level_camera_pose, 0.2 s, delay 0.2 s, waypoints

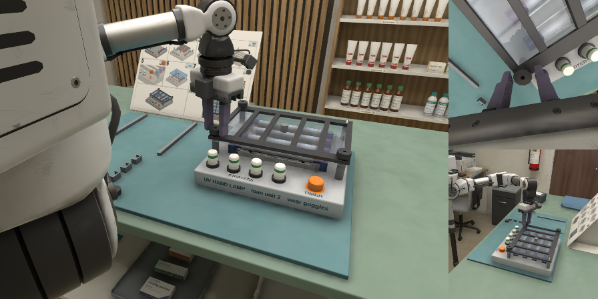R -16 278 612, 0 100 0, 72 0 -69, 35. Base. Camera 394, 0 48 88, 100 -1 0
R496569403500600500572500431035 B500500500

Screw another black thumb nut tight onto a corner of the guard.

R496569403500600500590500456035
